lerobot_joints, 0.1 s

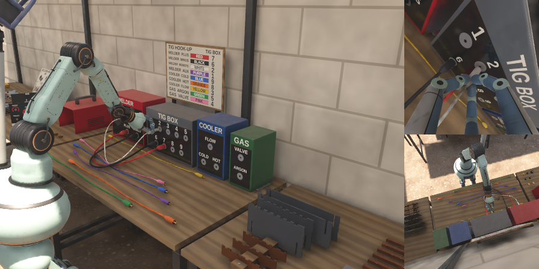R joints -14 28 114 34 -26 35, 620 102 160, 80 -3 -59, 28 -86 42, 7, tips 0 -12 146, 8 3 145, -11 7 146. Torso joints 276. Base. Camera -529 -1393 782, 68 66 -33, 70 -71 1
{"j1.pos": -14.0, "j2.pos": 27.6, "j3.pos": 113.7, "j4.pos": 34.0, "j5.pos": -25.7, "j6.pos": 35.3, "grip.pos": 5, "thumb_x.pos": 0.0, "thumb_y.pos": -12.2, "thumb_z.pos": 145.5, "index_x.pos": 8.2, "index_y.pos": 3.4, "index_z.pos": 144.5, "middle_x.pos": -11.3, "middle_y.pos": 6.8, "middle_z.pos": 145.8, "t1.pos": 276.0, "forward.pos": 0.0, "left.pos": 0.0, "turn_left.pos": 0.0}

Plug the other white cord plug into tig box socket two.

{"j1.pos": -13.7, "j2.pos": 28.3, "j3.pos": 112.5, "j4.pos": 34.2, "j5.pos": -25.3, "j6.pos": 35.0, "grip.pos": 0, "thumb_x.pos": -1.0, "thumb_y.pos": -0.2, "thumb_z.pos": 139.5, "index_x.pos": 5.2, "index_y.pos": 2.4, "index_z.pos": 143.5, "middle_x.pos": 0.7, "middle_y.pos": -6.2, "middle_z.pos": 136.8, "t1.pos": 276.1, "forward.pos": 0.2, "left.pos": 0.0, "turn_left.pos": 0.0}
